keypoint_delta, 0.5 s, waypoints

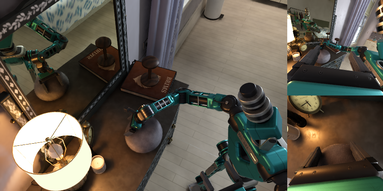R -80 1221 696, -50 86 8, 17 0 99, 94. L 273 885 318, -36 7 93, 93 -2 37, 94. Camera 1326, 0 80 60, 100 -1 0

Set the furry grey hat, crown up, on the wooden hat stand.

R569500463502502504501502495 L500500500
